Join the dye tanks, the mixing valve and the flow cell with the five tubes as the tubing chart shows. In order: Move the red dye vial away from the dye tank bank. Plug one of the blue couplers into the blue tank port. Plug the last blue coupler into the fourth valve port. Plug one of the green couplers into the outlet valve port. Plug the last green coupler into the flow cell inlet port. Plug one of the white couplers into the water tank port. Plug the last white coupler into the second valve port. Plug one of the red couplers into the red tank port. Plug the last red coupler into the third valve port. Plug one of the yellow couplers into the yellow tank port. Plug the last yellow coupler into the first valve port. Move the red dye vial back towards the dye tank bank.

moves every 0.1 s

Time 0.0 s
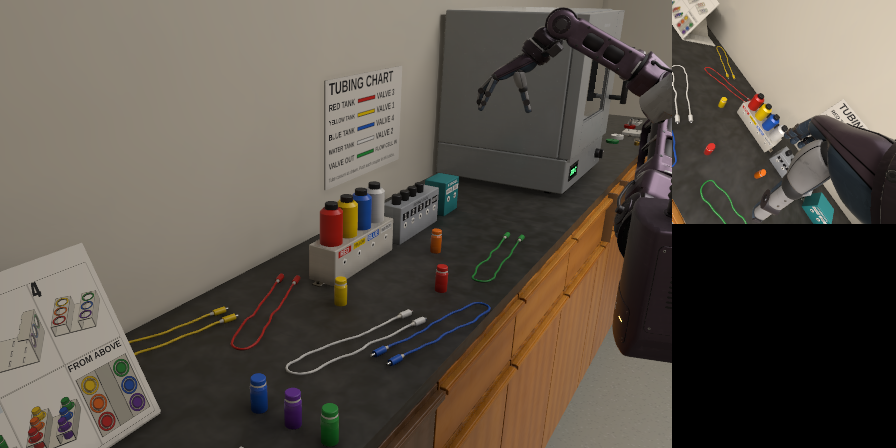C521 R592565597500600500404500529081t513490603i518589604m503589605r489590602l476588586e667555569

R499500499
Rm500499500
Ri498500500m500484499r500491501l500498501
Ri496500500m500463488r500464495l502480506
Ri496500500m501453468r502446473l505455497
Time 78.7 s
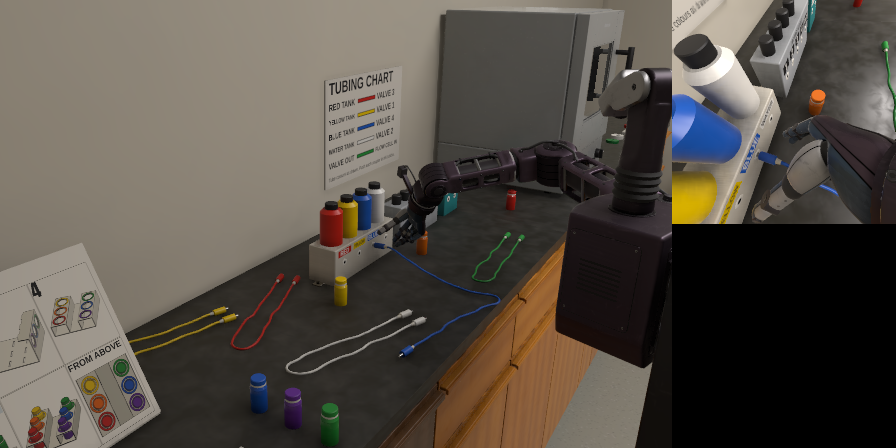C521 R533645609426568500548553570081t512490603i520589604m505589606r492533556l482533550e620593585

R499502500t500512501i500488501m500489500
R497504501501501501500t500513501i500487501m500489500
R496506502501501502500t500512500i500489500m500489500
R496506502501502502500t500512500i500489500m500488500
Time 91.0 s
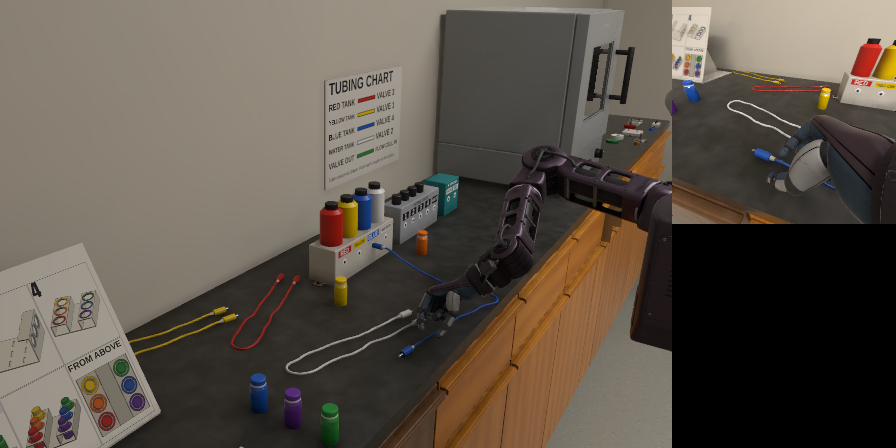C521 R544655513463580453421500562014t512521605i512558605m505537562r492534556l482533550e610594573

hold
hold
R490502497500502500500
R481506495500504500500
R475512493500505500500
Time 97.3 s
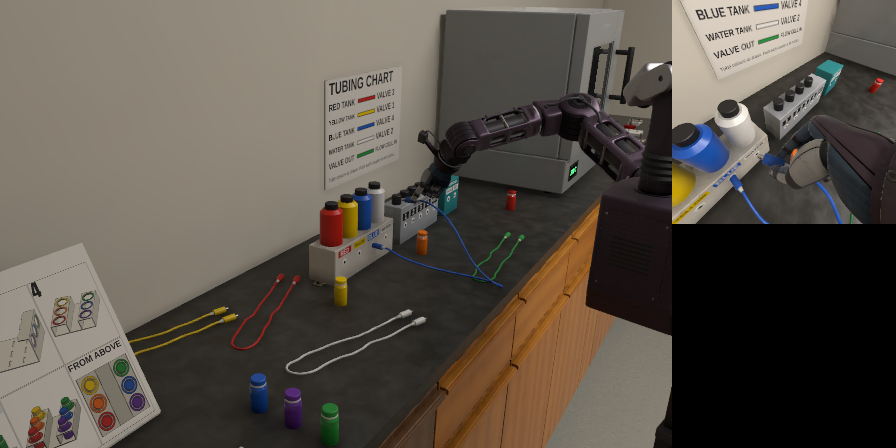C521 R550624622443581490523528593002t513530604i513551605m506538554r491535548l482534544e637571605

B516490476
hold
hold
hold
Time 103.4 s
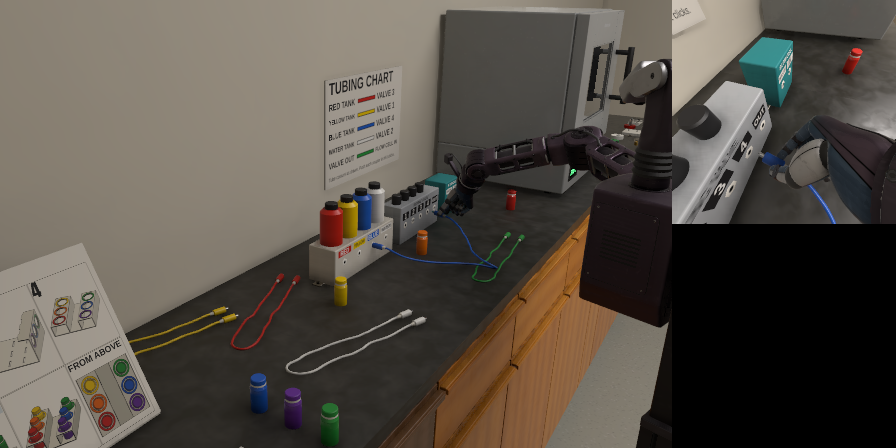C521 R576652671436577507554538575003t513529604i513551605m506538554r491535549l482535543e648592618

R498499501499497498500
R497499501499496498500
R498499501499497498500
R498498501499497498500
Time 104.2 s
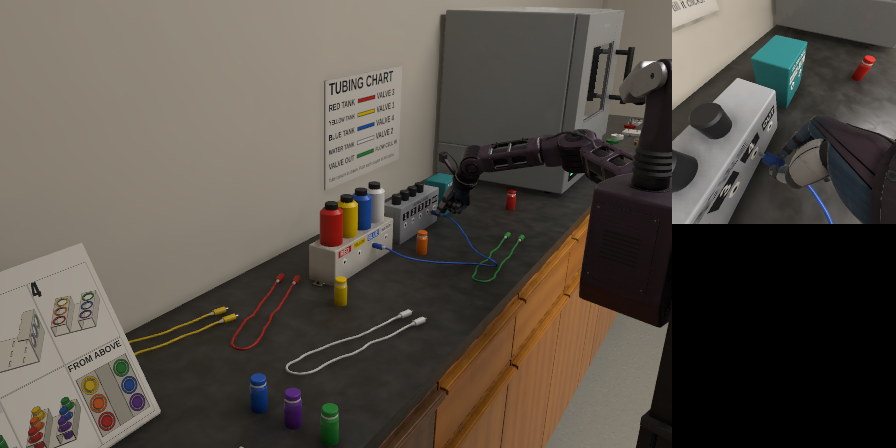C521 R574652673440580499549537578003t513529604i513551605m506538554r491535549l482535543e644594617

R495499502
R494499502500499499500
R495499502
R496499501
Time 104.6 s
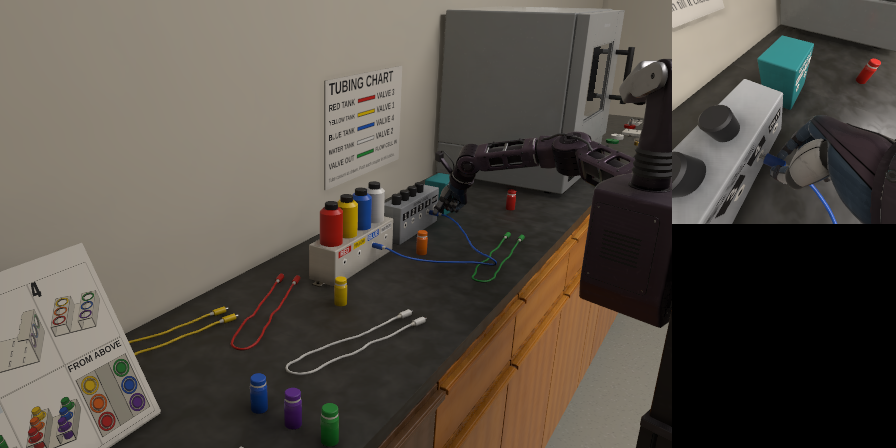C521 R573652674441581498549537579002t512529604i513551605m506538554r491535549l482535543e641596616

Rt502508498i501493498
Rt502509497i501491497m500500499r500501499
Rt503508498i501493498
Rt503509497i502491497
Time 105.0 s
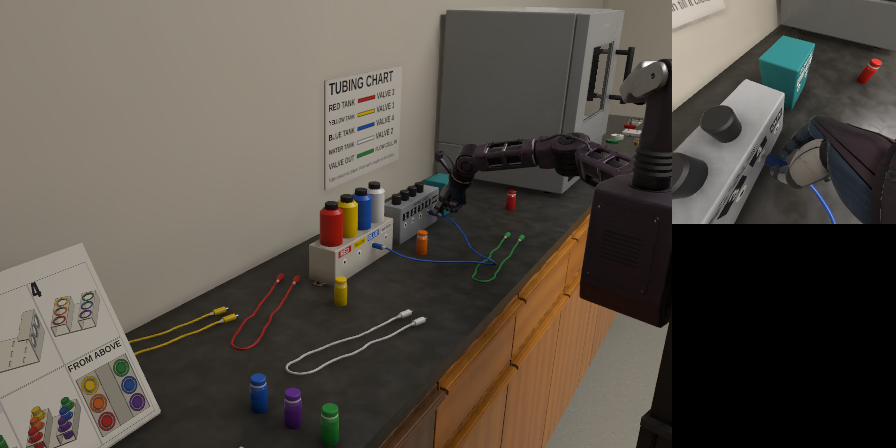C521 R572652674441581498549537579002t512530604i513551605m506538553r491536548l482535543e640596616

Rt503510497i502490497r500500499
Rt503512496i502489496
Rt503513496i502487496
Rt503514495m500500499l500500499
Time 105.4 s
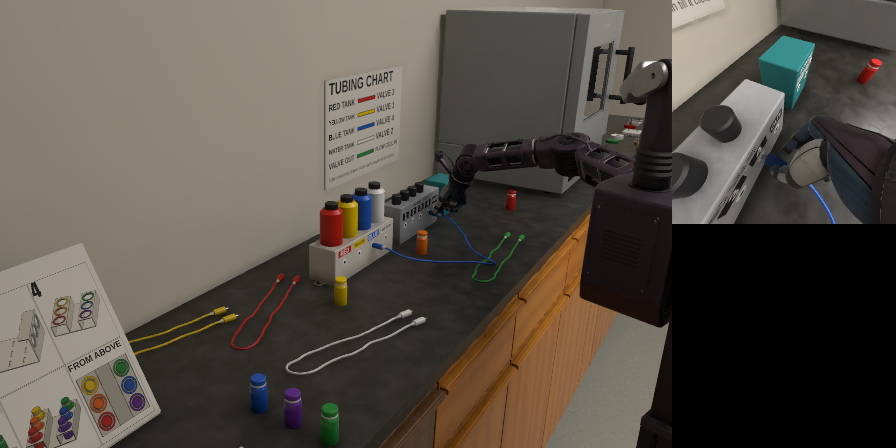C521 R572652674441581498549537579000t512532604i514548604m506538553r491536547l482535543e640596616

hold
Rt501508497i501494498
Rt501509497i501493497
R501499498t499499502i499502502m500499510r500498508l501498508
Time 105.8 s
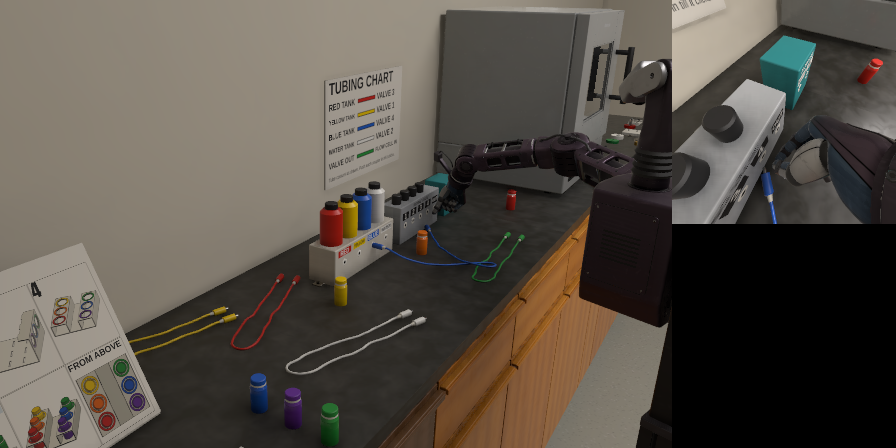C521 R572652675441581498549537579000t513536603i515544603m506538552r491536547l481535542e640596616

hold
Rt500501501i499500501
Rt500502500i500496500r500500503l500500502
hold
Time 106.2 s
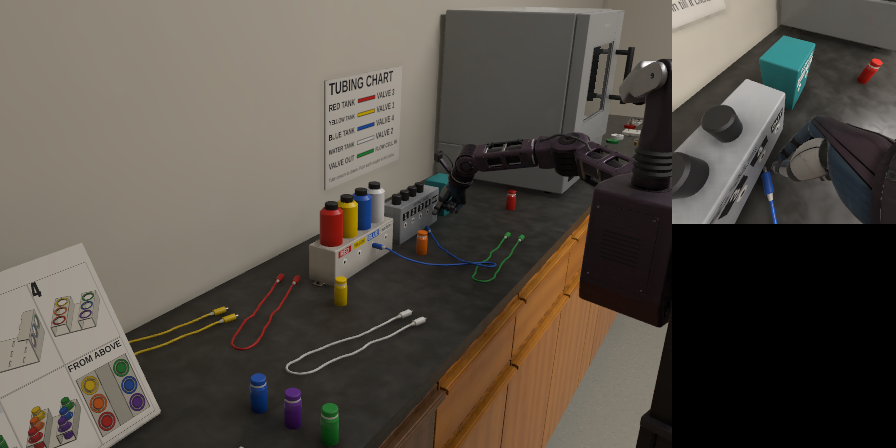C521 R572652674441581498549537579000t513535605i514546606m506537562r492534555l482533550e640596616

R502496498500499500500t500490500i499505500
R508489498500496499500t500486500i499512500
R514483497500492497500
R516483496499487494500
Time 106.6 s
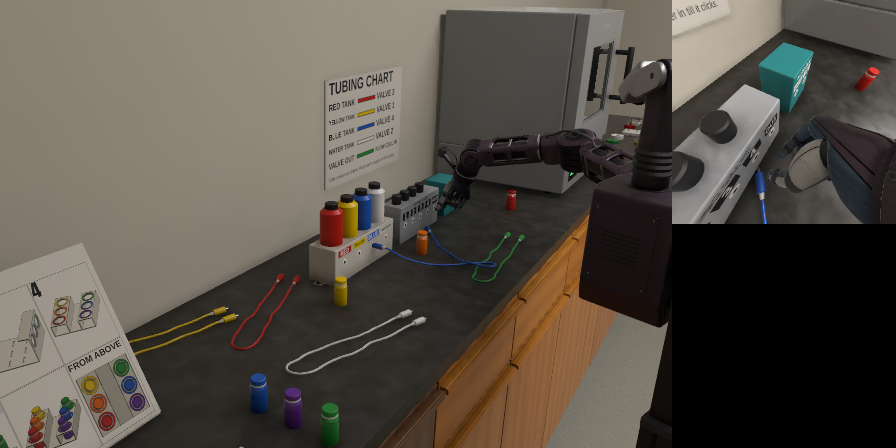C521 R576648674444582494544536582011t512523605i513556606m506537562r492534556l482533550e644594617

R514487494499483492500
R510491494499481491500
R508494493500480491500e504494500
R508495493500480491500
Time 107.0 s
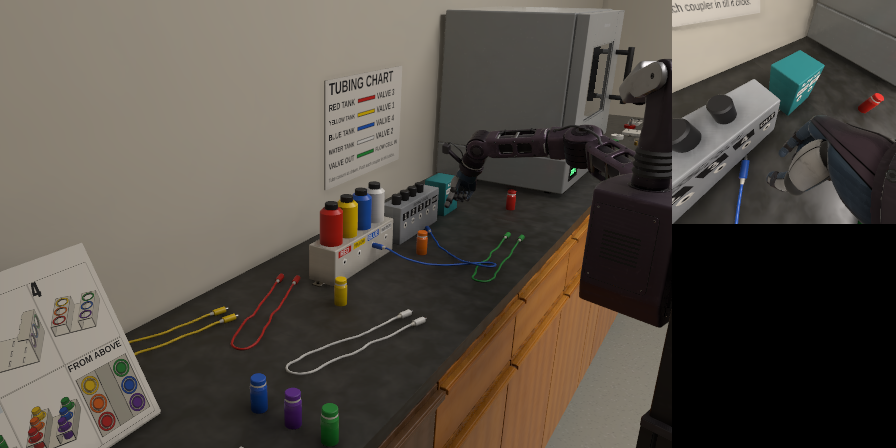C521 R580646672457588480526533591013t513521605i513557606m506537562r492534556l482533550e647591617

R509495493501480491500
R509495493501480492500
R509496492502480492500
R508496492502480492500
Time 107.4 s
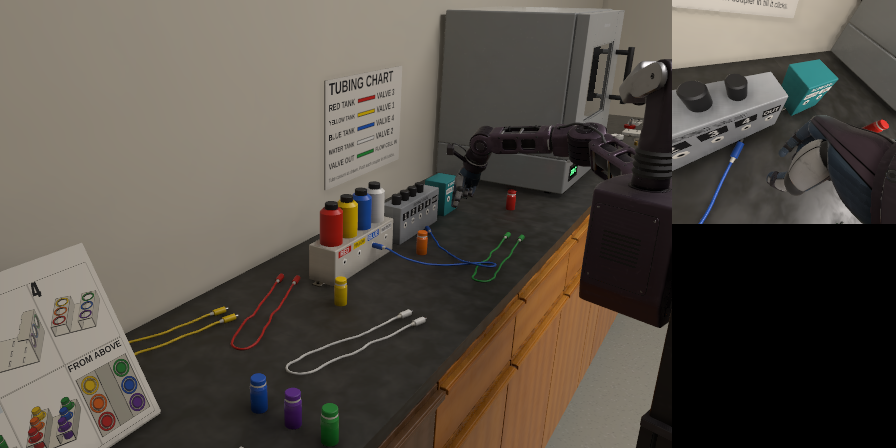C521 R584644669472592473507530595013t513521605i513557606m506537562r492534556l482533550e650590618

R508495492503481491500
R508496491503481491500
R508497491504481492500
R508498491505481492500
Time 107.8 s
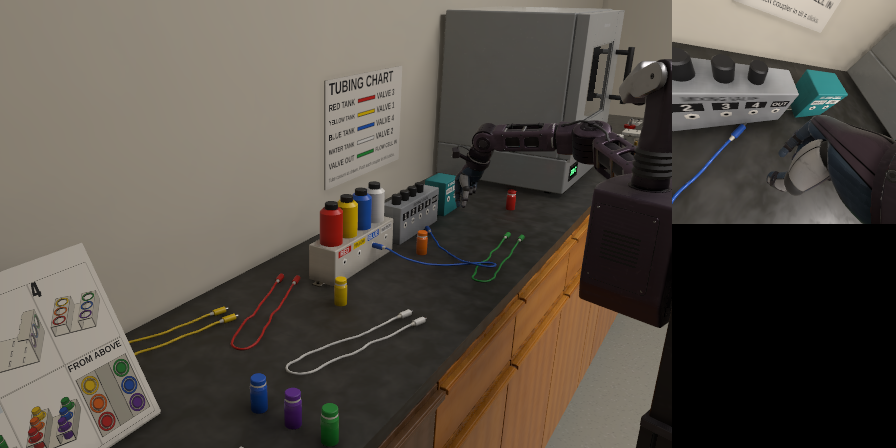C521 R588643666492596472482526595013t513521605i513557606m506537562r492534556l482533550e652589618

R509499491505480492500e509494500
R509499490505480492500
R509499490505481493500
R508499490506481493500
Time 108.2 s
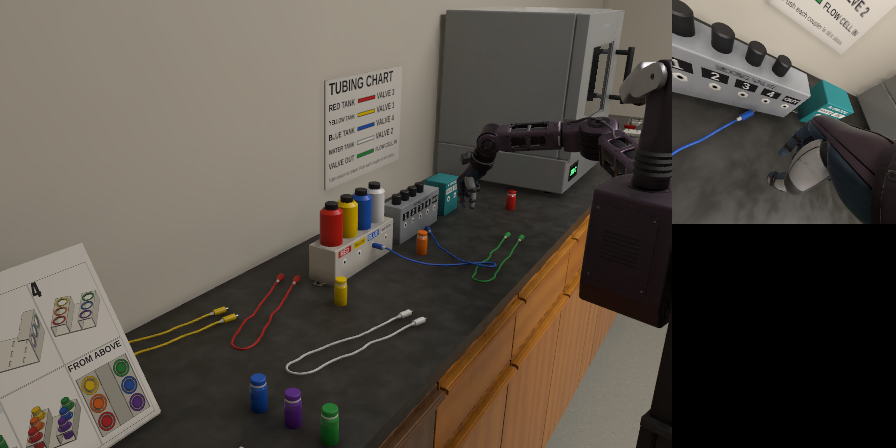C521 R592643663508598480461522589013t513521605i513557606m506537562r492534556l482533550e656587618

R509499490507481493500
R509499489507481494500
R510499489507481494500
R510500489507481494500
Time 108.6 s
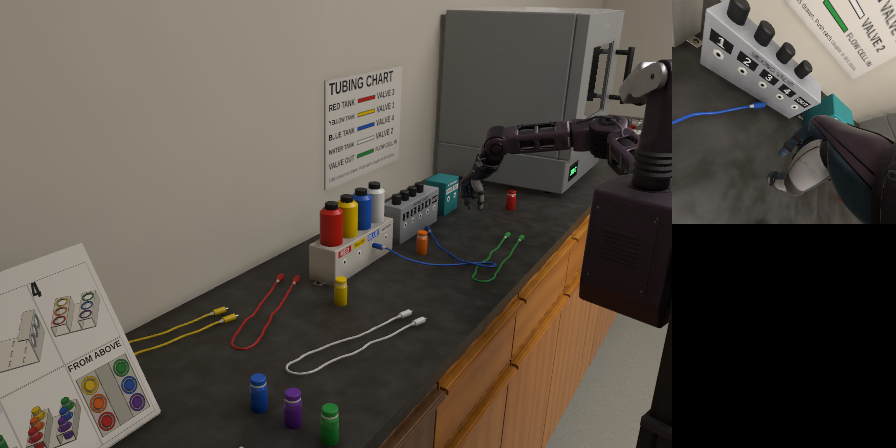C521 R596643660521598493440518578013t513521605i513557606m506537562r492534556l482533550e662586618

R510499489508481495500e517495499
R509499489508481496500
R510499489509480496500
R511500489509481496500
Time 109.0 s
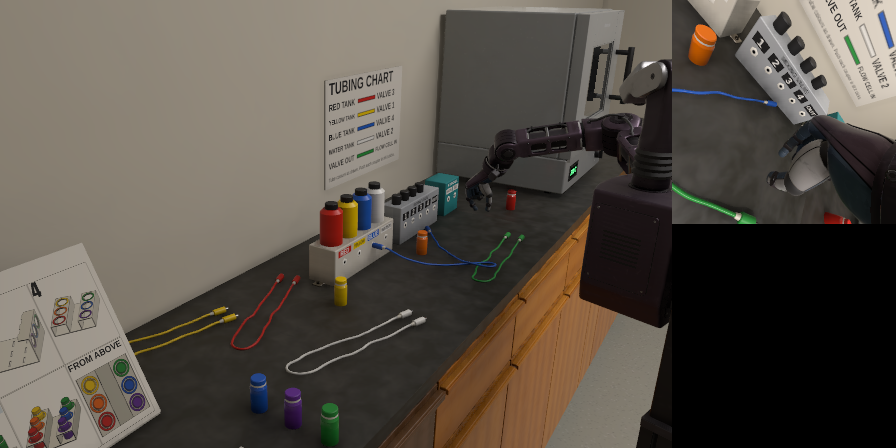C521 R600643657526596511423514562013t513521605i513557606m506537562r492534556l482533550e668584617

R511500489509481497500
R510500489509482498500
R510499490508483498500
R508500492507486499500
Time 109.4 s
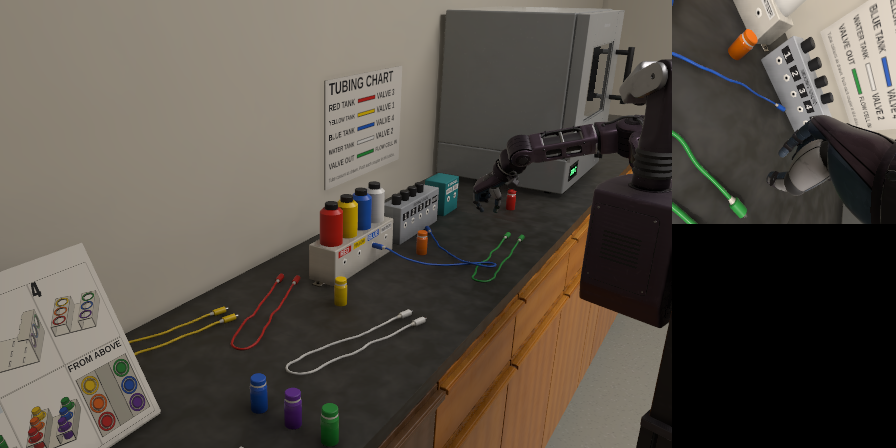C521 R604643654525593528411511543013t513521605i513557606m506537562r492534556l482533550e677585616

R505500494505490499500
R502500496
hold
hold
B500499502
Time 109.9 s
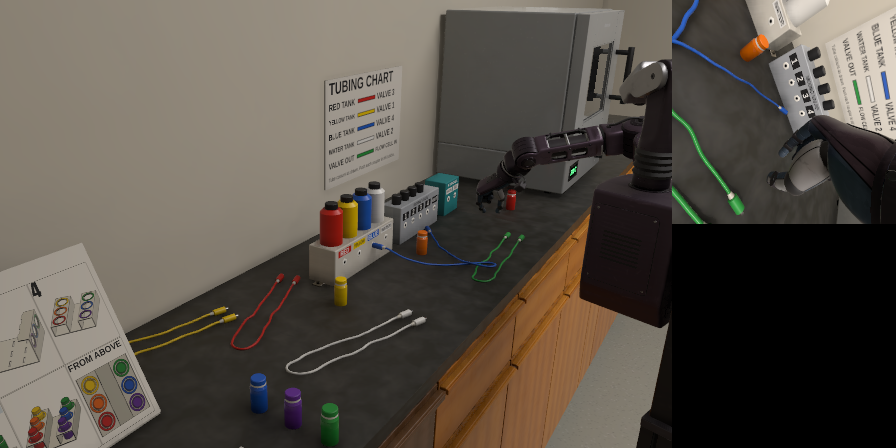C521 R605643653523592532408510538013t513521605i513557606m506537562r492534556l482533550e680586616

B501492513
B503482530
B506472548
B507465559
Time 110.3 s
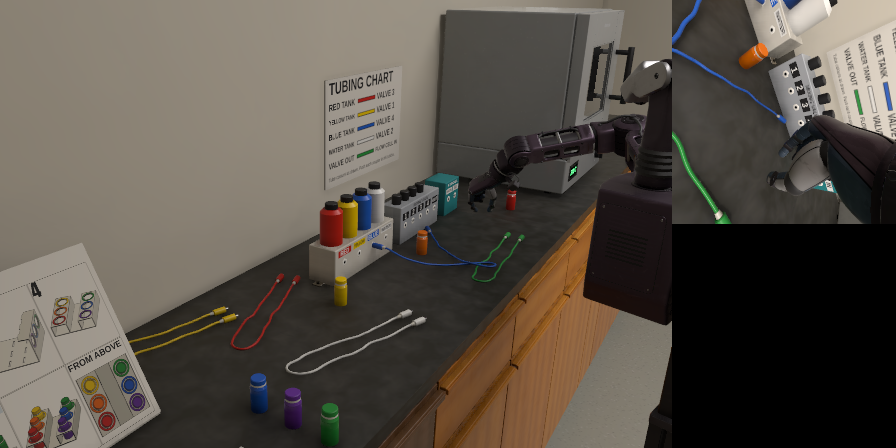C521 R598643654521592534405510531013t513521605i513557606m506537562r492534556l482533550e675586624

B508463563
B507466557
B506472547
B503482531
